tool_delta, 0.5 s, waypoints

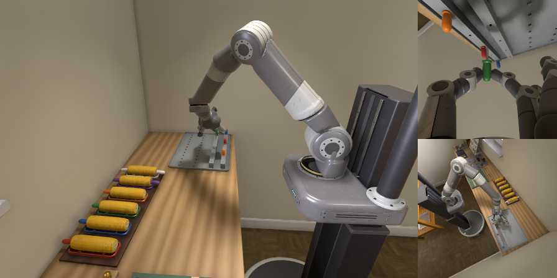R 45 501 1158, 32 71 63, -80 -15 58, 11, tips 0 -19 176, 30 99 175, 0 15 178, -30 99 175. Base. Camera 660, 0 43 90, 100 -1 0

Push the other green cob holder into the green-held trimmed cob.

R643463368501543546489t500508497i500500500m500485494r500500500 B500500500
